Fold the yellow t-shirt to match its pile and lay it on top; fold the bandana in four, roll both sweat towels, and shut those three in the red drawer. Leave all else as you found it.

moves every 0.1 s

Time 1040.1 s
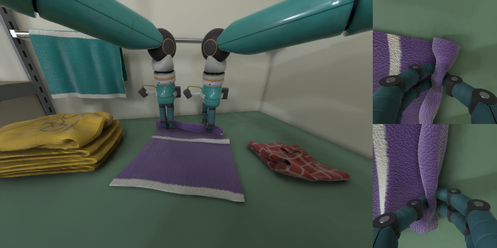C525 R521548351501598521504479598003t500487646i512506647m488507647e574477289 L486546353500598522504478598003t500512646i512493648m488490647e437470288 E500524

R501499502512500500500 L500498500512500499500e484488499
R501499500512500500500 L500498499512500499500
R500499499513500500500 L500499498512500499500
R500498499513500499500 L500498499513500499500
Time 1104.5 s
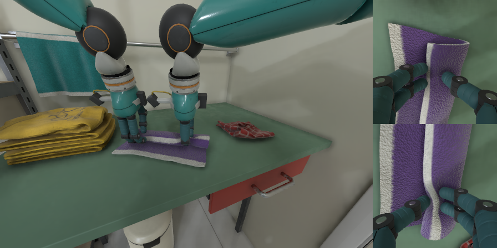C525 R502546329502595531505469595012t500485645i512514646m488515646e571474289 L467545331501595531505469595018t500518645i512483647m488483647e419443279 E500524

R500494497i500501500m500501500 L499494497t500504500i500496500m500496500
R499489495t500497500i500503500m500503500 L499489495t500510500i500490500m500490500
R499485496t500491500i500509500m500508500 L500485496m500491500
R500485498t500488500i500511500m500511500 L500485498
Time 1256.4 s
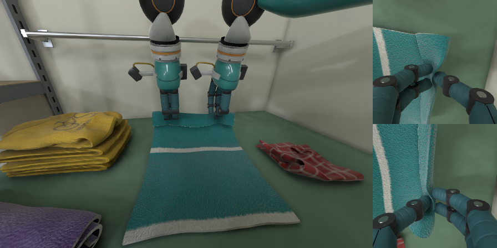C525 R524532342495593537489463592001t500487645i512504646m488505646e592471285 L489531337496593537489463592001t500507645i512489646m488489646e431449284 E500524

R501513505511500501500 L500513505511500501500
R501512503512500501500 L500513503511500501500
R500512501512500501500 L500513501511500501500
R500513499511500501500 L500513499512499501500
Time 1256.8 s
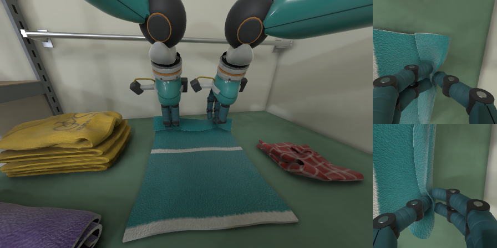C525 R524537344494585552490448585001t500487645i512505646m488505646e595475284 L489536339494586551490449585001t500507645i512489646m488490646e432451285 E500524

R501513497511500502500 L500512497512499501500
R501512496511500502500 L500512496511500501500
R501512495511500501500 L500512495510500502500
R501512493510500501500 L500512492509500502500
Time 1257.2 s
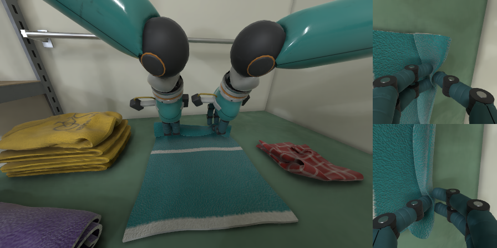C525 R524542342492576565491435575001t500487645i512505646m488506646e598481282 L489541338492576565491435575000t500507645i512489646m488490646e434455286 E500524

R501510492508500501500 L501510491508500501500
R501506494 L501506494
R501503498502500500500 L500502498
hold
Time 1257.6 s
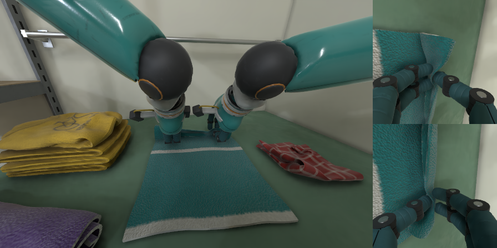C525 R524545340492571570492429570000t500488645i512505646m488506646e599485280 L490544336492571570492429570000t500507645i512489646m488490646e436458287 E500524

hold
hold
R501502498501500500500 L500502499502500500500
R501504497503500500500 L500504497504500500500
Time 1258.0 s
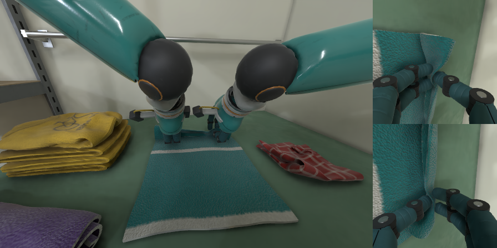C525 R524545340492570571492428569000t500488645i512505646m488506646e599486280 L490544336492570571492429570000t500507645i512489646m488490646e436458287 E500524

R501504496503500501500 L500504495503500500500
R500502495502500501500 L500502495502500500500
R501500495502500500500e502499500 L500501495
R501501494 L500502494501499500500
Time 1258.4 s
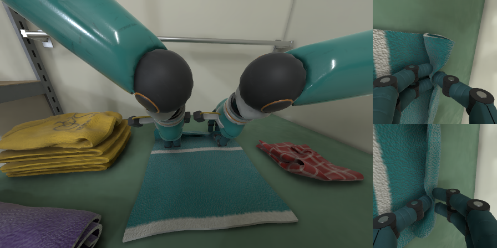C525 R525546338491567573492426567000t500488645i512505646m488506646e600487279 L490545334492568573492426567000t500507645i512490646m488490646e437460287 E500524

R501501495 L500501494
R501501495 L500501495
R501502494 L501502495
R501503494 L501503494e504499500
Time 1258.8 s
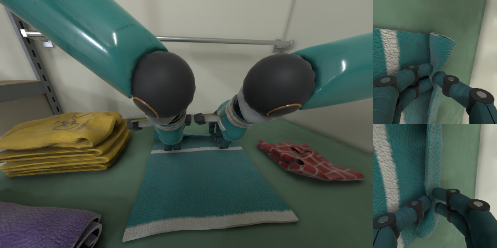C525 R525547336491567574492426566000t500488645i512505646m488506646e601488279 L490546331491567574491426567000t500507645i512490646m488490646e437460287 E500524

R501503495 L500503495
R501503496 L500502496
hold
R500501499
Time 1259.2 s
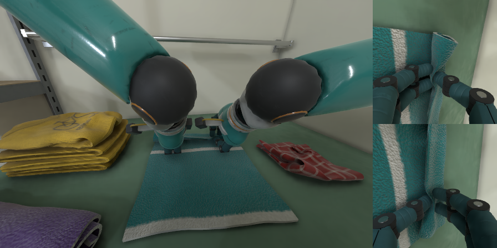C525 R525548334491567574492426566000t500488645i512505646m488506646e601489279 L490547329491567574491426567000t500507645i512490646m488490646e438460287 E500524

hold
hold
R501501497492500499500 L500501497493500500500
R502501494485500498500t500507497i500497498m500497498 L500501495485500499500t500495497i500503498m500504498
R501500496482500498500t500500499i500505499m500505499 L500500497482501498500t500504500i500498500m500498500
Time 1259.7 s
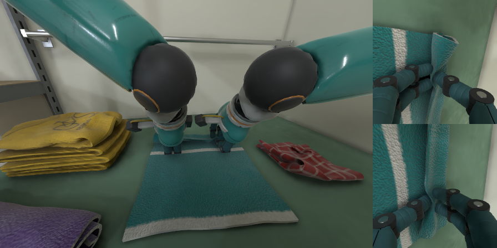C525 R526548332492575566491434574001t500488645i512505646m488506646e601486279 L490547328492575566491433574001t500507645i512490646m488490646e437458287 E500524

R501500498481500498500t500495500i500511500m500510500 L499500499481501498500t500509501i500494501m500494501
R500499499481500497500i500511501m500510501e491483507 L500499500481500498500t500510501i500494501m500494501
R500499500482499497500t500494501i500509501m500509501 L501498500482500498500m500495500
R500499500483499498500t500495501i500504500m500503500 L501499499483500498500t500503500
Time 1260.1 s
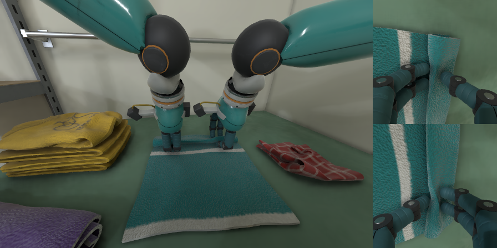C525 R526548331495590543489457589015t500484645i512516647m488516647e597480282 L490547327494590543489457589016t500517646i512484647m488484647e433455286 E500524

R500500499483500499500t500496501i500501500 L500500500484500498500i500499500m500499500
R499500500485500499500i500499500m500499500 L500500501486501498500
R499500501489500498500t500499500 L500500500488501498500
R500500500494500499500t500504499i500498499m500497499 L500500500493500499500
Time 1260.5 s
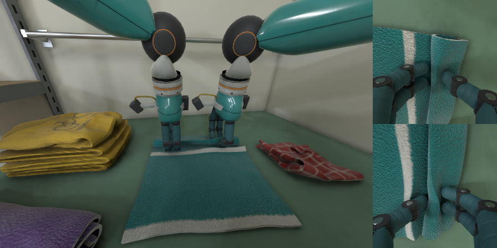C525 R526549331497597523488477597019t500481645i512517646m488517646e593478284 L491548326498597522488478597018t500518646i512483647m488483647e431457286 E500524

Rt500506498i500496499m500496499
Ri500497499
hold
Rt500501500i500499500
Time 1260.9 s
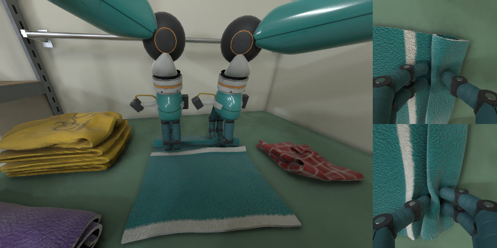C525 R526548331497598521488479597011t500486644i512514646m488514646e592478284 L491547327498598521488479597018t500518646i512483647m488483647e431458286 E500524

Rt500500501m500501500
Rt500499501i500501501 L499500500
L498501500
hold
Rt500499500
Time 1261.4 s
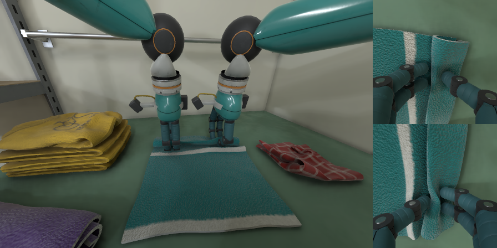C525 R526549331497598521488479597013t500485645i512515646m488515646e592478284 L490548327498598521488479597018t500518646i512483647m488483647e431458286 E500524

Rm500500501
hold
R500497499 L500497499
R500492498 L500492497
R500488497 L501488497
R500487498 L501487498
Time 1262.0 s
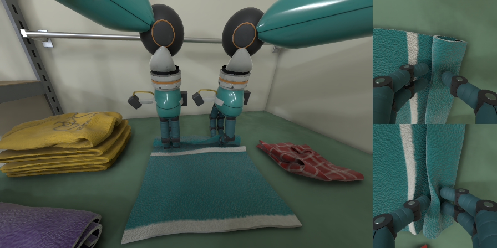C525 R526546330497598521488479597014t500484645i512515646m488515647e593477284 L490545326498598521488479597018t500518646i512483647m488483647e430456286 E500524

R500490500 L500490500
L500495501e502494499
R500499500 L500499500e502496500
hold
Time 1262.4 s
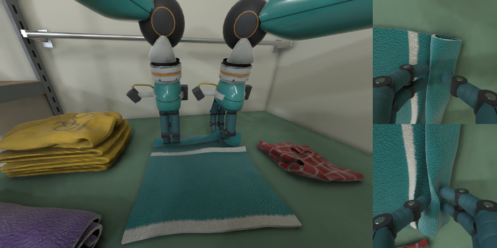C525 R526543330497598521488479597014t500484645i512515646m488515647e593475284 L491542326498598521488479597018t500518646i512483647m488483647e431454285 E500524

hold
hold
hold
hold
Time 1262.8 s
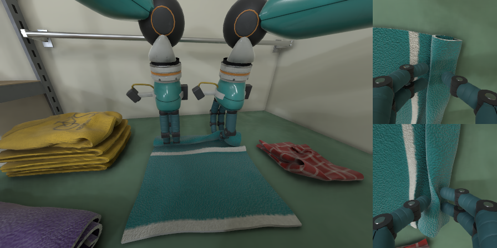C525 R526543330497598521488479597014t500484645i512515646m488515647e593475284 L490542325498598521488479597018t500518646i512483647m488483647e430454285 E500524

R500495500t500499501i500501500m500501500e499493501 L500495500t500505500i500495500m500495500
R500490501498500499500t500497501i500503500m500503500 L500490501499500500500
R500492503494501499500t500494500i500505500m500506500 L499491505494501500500
R499498505489502499500t500494500i500505500m500506500 L499498509489502500500
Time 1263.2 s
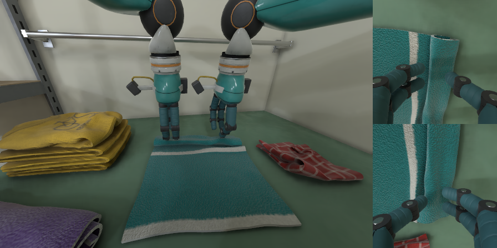C524 R526540330498599515489485598021t500480645i512519646m488519647e592473285 L490539327498599515489485598027t500523646i512479647m488479647e430453285 E500524

R500500508487502499500i500504500 L499501513488502499500
R499500511488502499500 L499501515488502499500
R499500511491502499500 L499501514490502499500
R499501511493501499500 L499502513493501499500
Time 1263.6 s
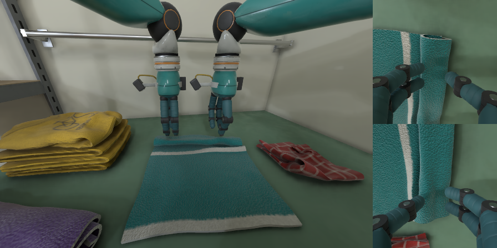C525 R526540334500600498492502600027t500477646i512521647m488522647e584474288 L490539332500600498492502600027t500523646i512478647m488478647e435460287 E500524

R499502513495500499500 L499502513495500500500
R499503512496500499500 L499504511496500500500
R499502508498500500500 L500503506
R500501503499500500500 L500501502499500500500
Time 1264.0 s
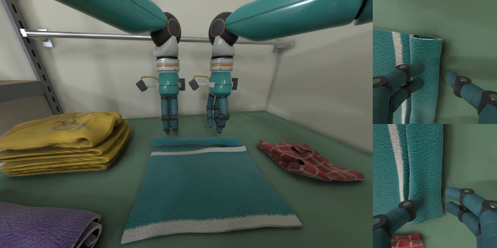C525 R525541338500600493492507599027t500477646i512522647m488522647e577475289 L490540336501600493492507599027t500523646i512478647m488478647e439464288 E500524

R500500500
hold
hold
hold
R500504501499500500500 L499504500499500500500
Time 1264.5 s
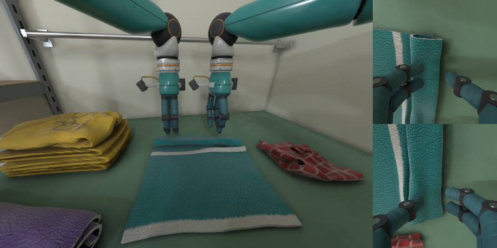C525 R525541338501600493492507599027t500477646i512522647m488522647e576475289 L490540336501600492492508599027t500523646i512478647m488478647e439464288 E500524

R500508502497500500500 L500508500497500500500
R499510502495500500500 L500510500496500500500
R500510502495500500500 L500509501495500499500
R500510501496500499500 L500510501496500499500
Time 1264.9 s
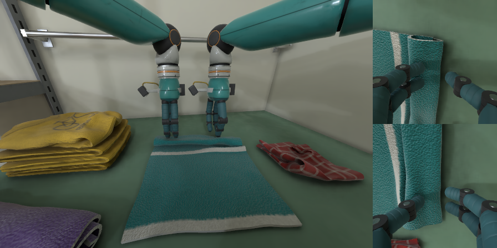C525 R525545339501599486492514599027t500477646i512522647m488522647e572478289 L490544336502599486492514599027t500523646i512478647m488478647e442469288 E500524

R500510500497500499500 L500511500497500500500
R500509500 L500510499498500500500
R500509499 L500509499
L500506499
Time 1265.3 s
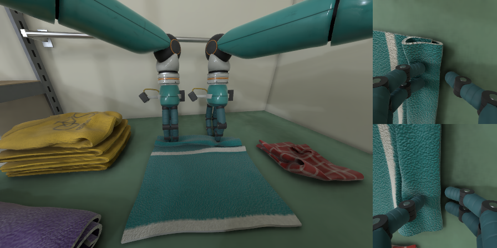C525 R525549339501599484492516598027t500477645i512522647m488522647e569480289 L490548336502599484492517598027t500523646i512479646m488479647e444472288 E500524

R500502500
hold
hold
R500501499t500504500i500496500m500495500 L500502499t500495500i500503500m500504500
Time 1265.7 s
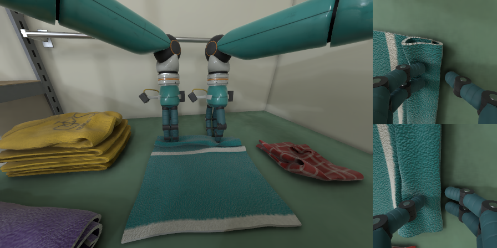C524 R525550339502599484492516598027t500478645i512522647m488521647e569481289 L490548336502599483492517598027t500523646i512479646m488479646e444473288 E500524

R500501498t500505500i500495500 L500502498i500504500m500505500e499496500
R500501498t500505500i500495500m500495500 L500502497t500494500
R500501498t500505500i500495500m500494500 L500501498t500494500i500504501m500504501
R501501498t500505500i500495500m500495500 L500502498t500495500i500503501m500504501
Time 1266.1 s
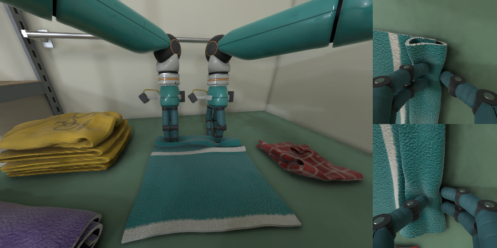C524 R525550337502599484492516598015t500483645i512516647m488515647e570481289 L490548335502599483492517598014t500515646i512484646m488484647e444471288 E500524

R501500498501500500500t500505500i500495500m500494500 L500502498499500500500t500494500i500504501m500505500
Rt500505500i500495500m500494500 Lt500494500i500505500m500506500
R500501500t500505500i500495500m500494500 L500502499501500500500t500494500i500505500m500506500
R500501500501500500500t500506500i500494500m500493500 Lt500494500i500505500m500506500
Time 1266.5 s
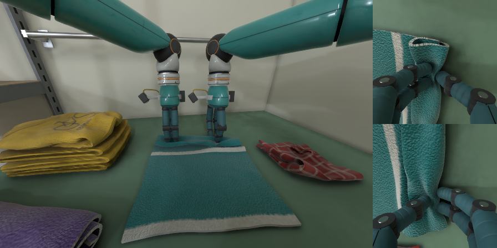C524 R525549337501599485492515598006t500487646i512511647m488509647e571481289 L490548334502599483492517598004t500510646i512488647m488489647e443471288 E500524

R500501501t500501499i500494499m500493499 Lt500493499i500506499m500506499
Ri500494499m500493499 L499502501501500501500t500493499i500506499m500507499
R500502502501500500500i500494499m500493499 Lt500498499i500502499m500507499
Ri500494500 Lt500495498i500504499m500504499
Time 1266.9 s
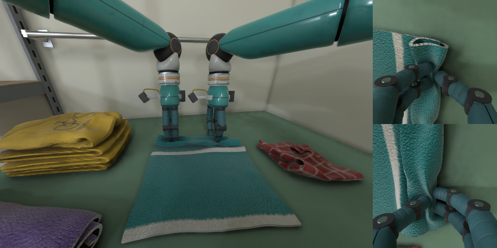C524 R525549337501599486492514599002t500486646i512505647m488503648e572481289 L490548334502599484492516598002t500509647i512488647m488491648e443471288 E500524

Rt500501500i500494500 Lt500490496i500507498m500507497
Rt500503499i500498499m500496498 Lt500486493i500510496m500510495
Rt500508497i500495496m500493496 Lt500486493i500511496m500511495
Rt500512495i500492495m500490495
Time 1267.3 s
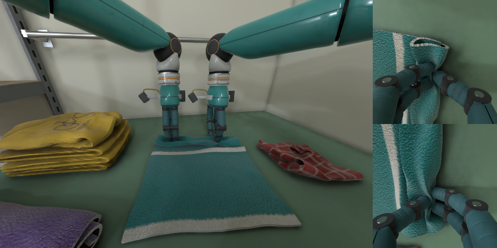C524 R525549337501599486491514599000t500486645i512504646m488502647e572481289 L490548334502599484492516598000t500506646i512490647m488491647e443471288 E500524

Rt500513495m500490495
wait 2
R500501502 L499503503 B498500500
R500501505 L498503506 B495500499
R499501508 L497502508501499500500 B492499499
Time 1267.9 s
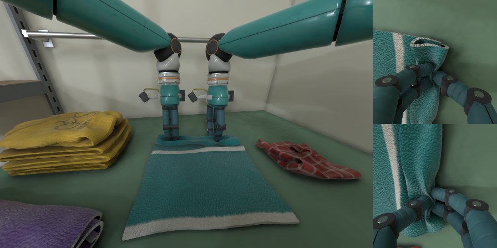C525 R525549338501599486492514599000t500487645i512504646m488502647e571481290 L490548335502599484492516598000t500506646i512490647m488491647e444471289 E500524

R498501511 L497503510 B490499499
R498501513 L497503512 B488499499
R497501514500499500500 L496503513 B487499498
R497501513 L496503512 B487499498
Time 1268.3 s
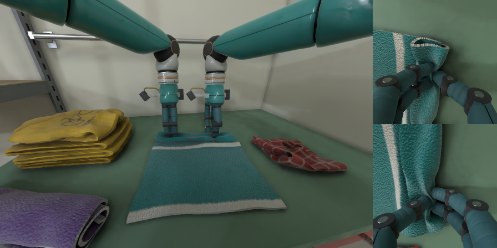C524 R524549344501599486491515599000t500487645i512504646m488502647e563481291 L489547341502599484491516598000t500506646i512490647m488491647e448474289 E500524

R498501511 L496503511 B489499499
R498501509 L497504508 B492500499
R499502506 L498504505 B495500499
R499502503
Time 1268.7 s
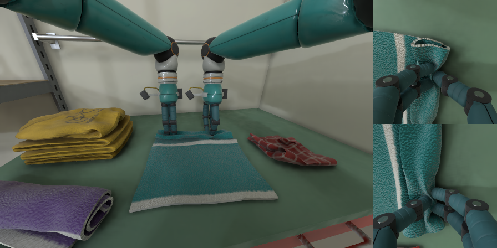C524 R523549347501599486491514599000t500487645i512504646m488502647e556481290 L488547344502599485491516598000t500506646i512490647m488491647e453476288 E500524

hold
hold
R500501501 L499503501
hold
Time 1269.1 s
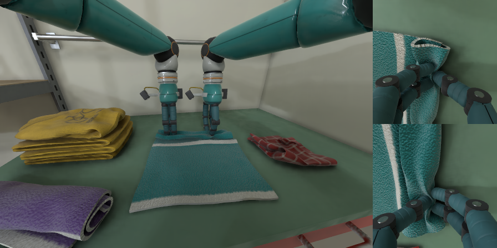C524 R523549347502599486491514599000t500487645i512504646m488502647e556481290 L488547344502599484491516598000t500506646i512490647m488491647e453476288 E500524

hold
R500498499505500500500 L500499500506500501500
R501496497510500501500 L500498499511499502500
R502495495512500502500 L500497498513499501500
